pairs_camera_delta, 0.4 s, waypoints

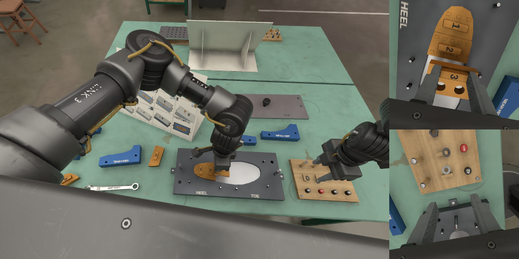R 418 136 585, 1 52 85, -6 85 -52, 48. L 88 126 658, 0 52 85, 4 -85 52, 39. Base. Head 9 59. Camera 1517, 0 -52 -85

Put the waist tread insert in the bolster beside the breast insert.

R: position x=+0 y=+0 z=+0 | L: position x=+28 y=+13 z=-8 rotation rx=+0.0 ry=+0.9 rz=+0.5 grip=-10 | base forward=+0 left=+0 turn_left=+0.0 | head pan=-0.1 tilt=+0.0
